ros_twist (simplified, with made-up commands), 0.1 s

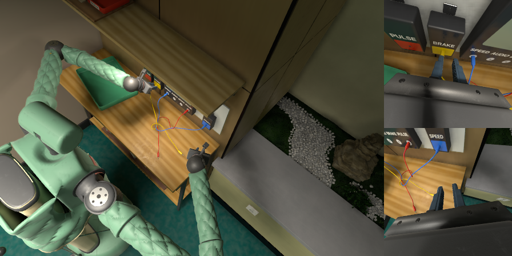R 605 -340 227, 66 33 -68, 45 -89 0, 22. L 739 176 204, 76 -4 -65, -6 -100 0, 22. Base. Camera 21 -647 1501, 44 29 -85, 68 -73 10

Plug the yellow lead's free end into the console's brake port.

right_twist: {linear: {x: 0.000, y: 0.000, z: 0.000}, angular: {x: 0.00, y: 0.00, z: 0.00}}
right_gripper: {position: 0.022}
left_twist: {linear: {x: -0.073, y: -0.155, z: -0.016}, angular: {x: -0.07, y: -0.03, z: -0.64}}
left_gripper: {position: 0.022}
cmd_vel: {linear: {x: 0.000, y: 0.000}, angular: {z: 0.00}}
